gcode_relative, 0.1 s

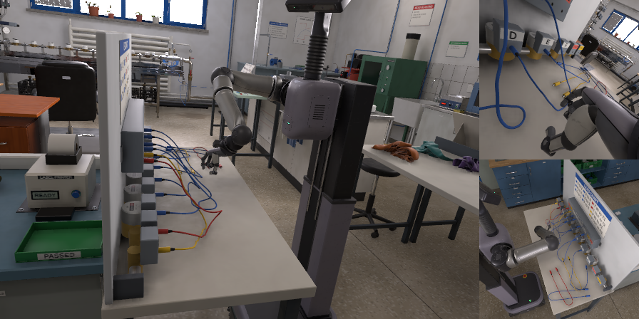R 420 23 905, 31 10 -95, 32 -95 0, 27, tips 13 12 91, 13 67 93, 5 36 62, -9 34 55. Base. Camera 643 1133 1352, -28 -90 -32, -96 26 10

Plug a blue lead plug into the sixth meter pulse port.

G91 G1 X0.6 Y0.3 Z-0.1 A-0.5 B0.7 C-1.6 S43.7
M100 (thumb) -0.3 -2.0 1.4
